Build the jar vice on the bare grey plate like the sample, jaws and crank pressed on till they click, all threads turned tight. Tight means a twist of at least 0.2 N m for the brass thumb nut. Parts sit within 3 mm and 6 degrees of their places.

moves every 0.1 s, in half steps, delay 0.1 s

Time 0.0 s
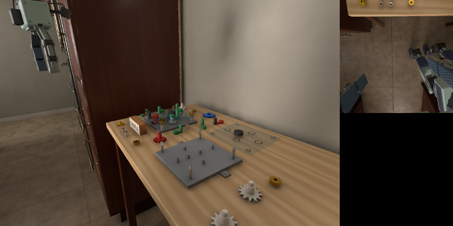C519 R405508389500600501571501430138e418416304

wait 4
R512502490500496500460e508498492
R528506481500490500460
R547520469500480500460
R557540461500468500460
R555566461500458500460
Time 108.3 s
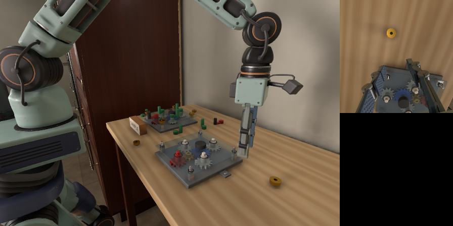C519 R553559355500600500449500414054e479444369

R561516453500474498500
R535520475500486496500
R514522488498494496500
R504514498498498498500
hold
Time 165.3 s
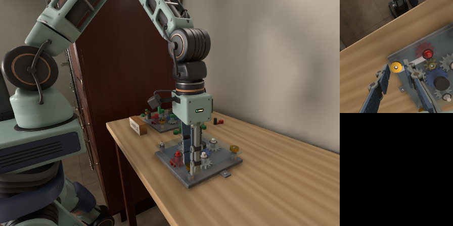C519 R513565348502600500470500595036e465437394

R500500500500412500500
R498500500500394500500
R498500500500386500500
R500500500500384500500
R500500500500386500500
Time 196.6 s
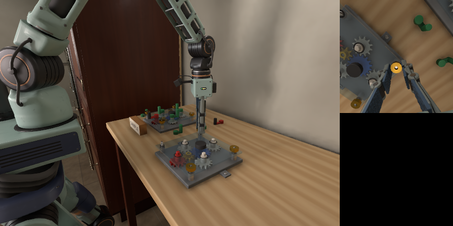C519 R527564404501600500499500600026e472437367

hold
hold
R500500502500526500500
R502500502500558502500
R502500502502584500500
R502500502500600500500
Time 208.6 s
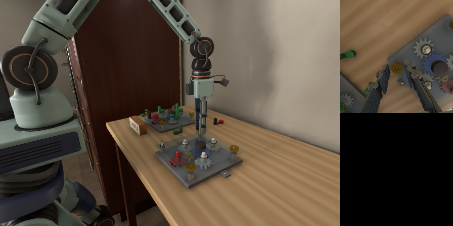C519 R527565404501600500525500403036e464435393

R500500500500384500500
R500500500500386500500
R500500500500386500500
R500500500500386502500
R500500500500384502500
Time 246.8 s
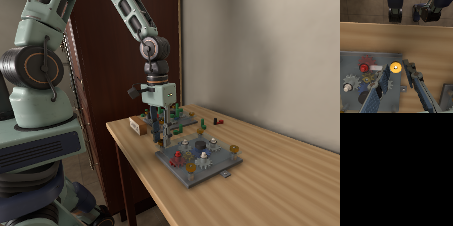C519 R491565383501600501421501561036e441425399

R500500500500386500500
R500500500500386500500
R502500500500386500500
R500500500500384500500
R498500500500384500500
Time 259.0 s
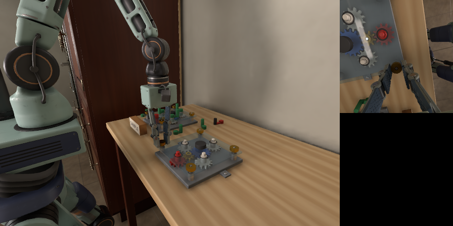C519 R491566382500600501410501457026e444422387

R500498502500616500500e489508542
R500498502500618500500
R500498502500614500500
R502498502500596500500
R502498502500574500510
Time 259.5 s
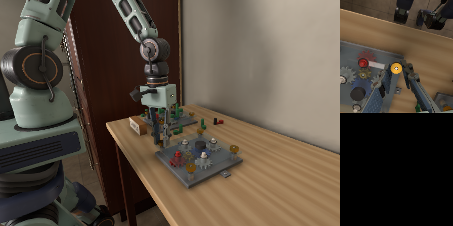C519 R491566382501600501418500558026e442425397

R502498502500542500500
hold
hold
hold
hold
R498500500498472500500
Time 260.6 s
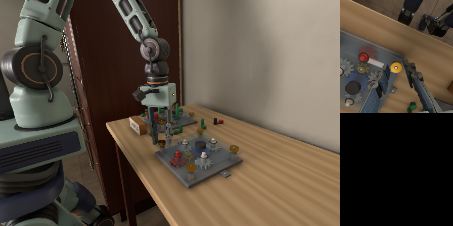C519 R491566383501600500404501526036e442424395

R500500500500386500500
R500500500500384500500
R500500500500382500500
R500498500500384500500
R500500500500386500500
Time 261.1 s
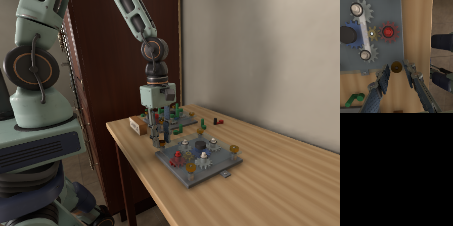C519 R491566383501600501433502426036e444422385

R500500500500386500500
R500500500500384500500
R500500500500386500500
R500500500500384500500
R500500500500386500500
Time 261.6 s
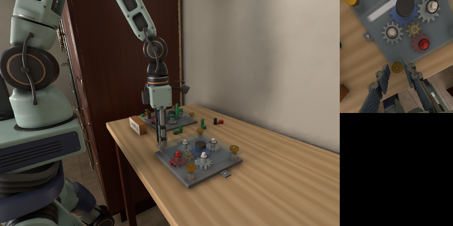C519 R491566383501600501535501406036e445421378

R500500500500384500500
R500500500500384500500
R500500500500386500500
R500500500500384500500
R500500500500384500500
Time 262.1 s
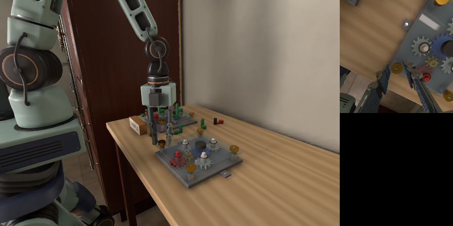C519 R492566383500600501599500487036e447421372

R500500500500386500500
R500500500500384500500
R498500500500386500500
R498500500500386500500
R500500500500390500500
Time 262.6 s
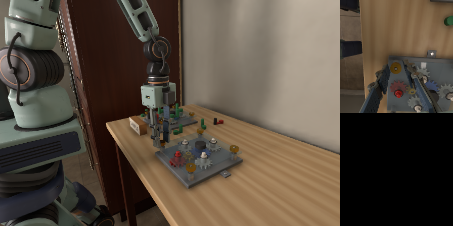C519 R491566383500600500557500582036e448421366

R500500500500404500500
R500500500500426500480
R500502500500460500500
R500502500502486500500
hold
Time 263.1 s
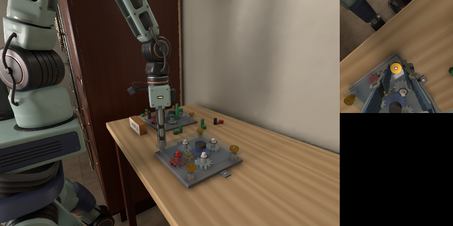C519 R491566382501600499484501599027e449422362

hold
hold
hold
hold
R500500502500530500500
R500502502500562498500
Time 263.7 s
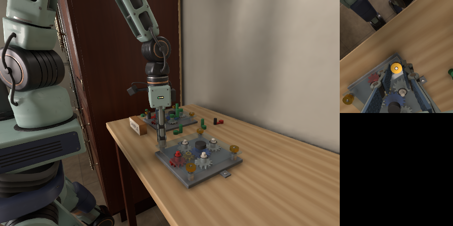C519 R491566382501600500483500599026e449422361

R500502502500590498500
R500500502500608500500
R500500502502614500500
R500500502500618500500
R500500502500618500500e497500532
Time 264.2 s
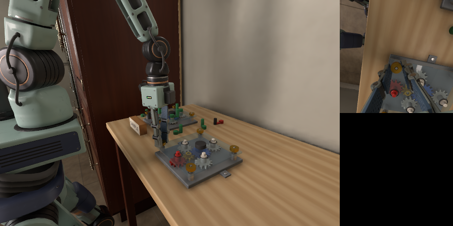C519 R491566382501600500561500579026e447421367

R500500502500618500500
R500500502500616500500
R500500502500616500500
R500500502500614500500
R500500502500616500500
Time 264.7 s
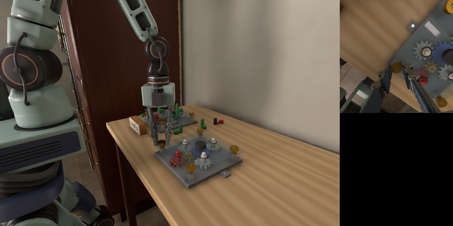C519 R492566382500600500598500482026e447421374

R500500502500616500500
R500500502500616500500
R500500502500616500500
R500500502500616500500
R500500502500616500500
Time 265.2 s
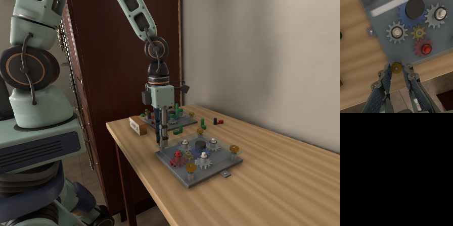C519 R492566382500600501529501404026e446421379

R500500502500616500500
R500500502500616500500
R500500504500616500500
R500500504500616500500
R500500504500614500500
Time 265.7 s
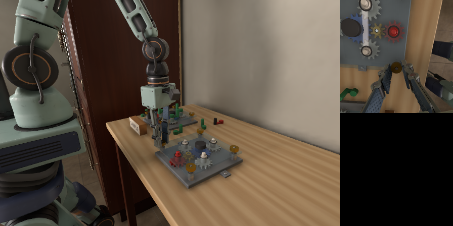C519 R491566382500600501428501430026e444422386

R502500500500476500500
hold
hold
hold
hold
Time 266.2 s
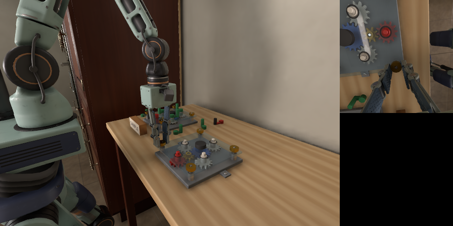C519 R491566383500600501422501438026e444422386

R502500498500508498500
R502500498500516498500
R502500498500518500500
R502500498500516500500
R502500498500510498500
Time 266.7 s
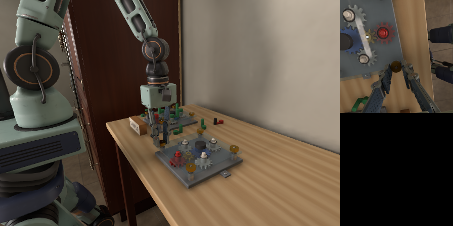C519 R491566383500600501416501446025e444422387

hold
hold
R502500496500508500500
R502500496500518500500
R502500498498522500500
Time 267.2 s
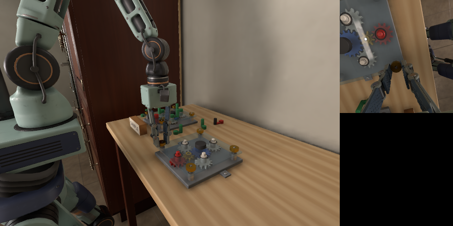C519 R491566383500600501413501451025e444422387

R502500498498520498500
hold
R502500496500504500500
hold
hold
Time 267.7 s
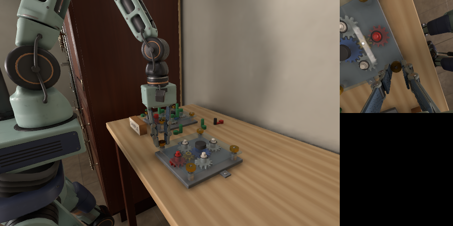C519 R491566383500600501407501462026e444422388

R500500500500500500500
hold
hold
hold
R500500500500500500512
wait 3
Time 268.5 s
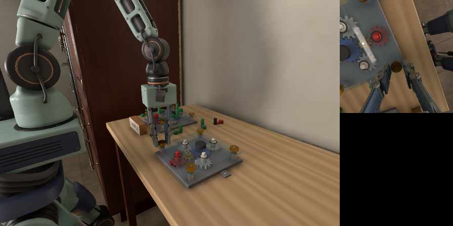C519 R491566383500600501407501462036e444422388

hold
hold
R502486498500502500513
R506470500
R520466518500502498500
R537472543498504500500
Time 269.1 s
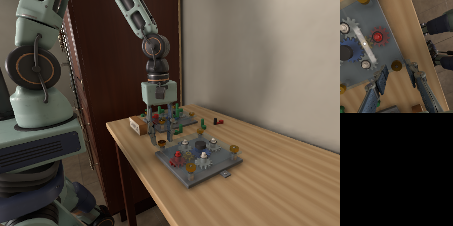C519 R492563383500600501407501463050e441421387

R558484565498508500500
R574494584500510500500
R580500592500512500500
R580502594500514498500
R580502596500514498500
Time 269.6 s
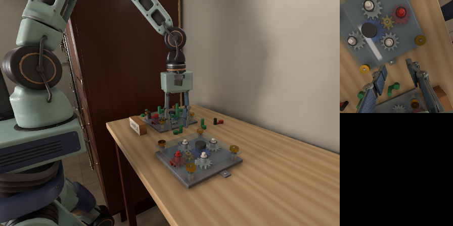C519 R508559401500600500404500470051e446427399

R580500592500514498500
R582500592500514496500
R576502588502512496500
R566508576502508498500
R553516559502506498500
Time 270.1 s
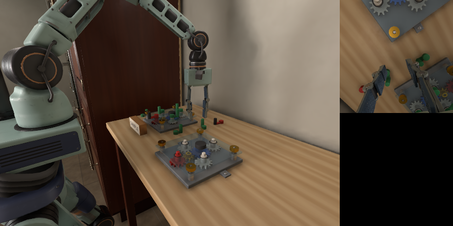C519 R529559427501600499401501483051e456441414

R531522533502504498500
R514522512
R504514502
hold
hold
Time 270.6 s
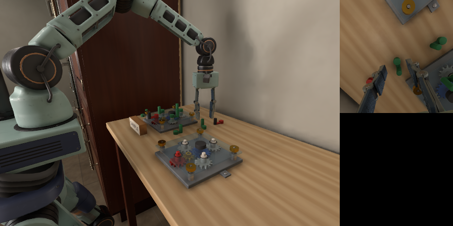C519 R537564435501600500401501486051e462450419

hold
R500516498500504500488
R500532498500506500500
R498544498498504500500
R498546500
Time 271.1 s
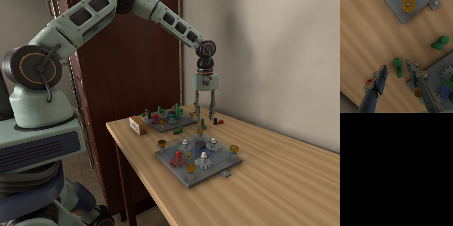C519 R537567435501600500401502489044e463451419

R498538500500502500500
R500526500
R500512500
hold
hold
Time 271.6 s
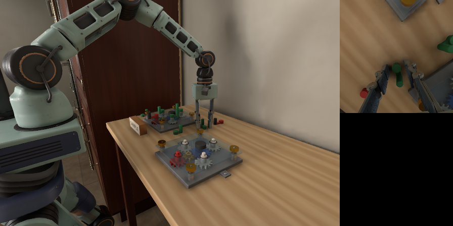C519 R536576435501600500401501490039e465455421

R500500498500500500474
hold
hold
hold
hold
hold
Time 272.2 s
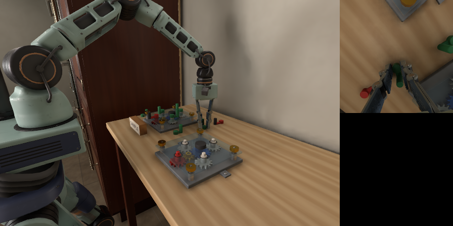C519 R536576435502600500401501490022e465455421

hold
hold
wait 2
R502484500500498500500
R502464498500496500500
R500442492500490500500
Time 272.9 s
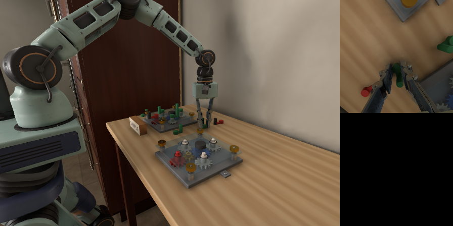C519 R537573435502600500401502489021e465455421

R498430480500480500500
R497434444500470500500
R496454408500462502500
R497476386500454502500
R497490382500452502500
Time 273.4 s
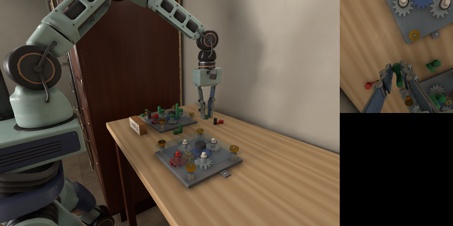C519 R536558420502600500407502464021e461443411

R497496378500454502500
R497500382500458502500
R496502400500466500500
R496506422500476500500
R499512454498488500500
